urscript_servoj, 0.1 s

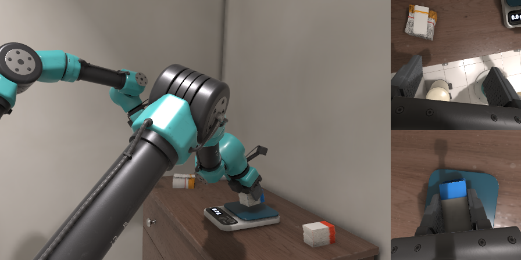R joints -19 46 90 -78 33 -96, 810 -57 1035, 64 -9 -76, -13 -99 0, 35. L joints -1 28 73 5 56 131, 721 319 1170, 40 -39 -83, -68 -73 1, 94. Camera -21 -565 1353, 73 67 -13, 68 -74 4
servoj([-0.3342, 0.8102, 1.5671, -1.3589, 0.5783, -1.6758]) # right
rq_move(160) # right
servoj([-0.0132, 0.4846, 1.2707, 0.0906, 0.9714, 2.2930]) # left
rq_move(0) # left

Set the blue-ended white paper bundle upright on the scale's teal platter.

servoj([-0.3232, 0.8210, 1.5823, -1.4055, 0.5645, -1.6299]) # right
rq_move(198) # right
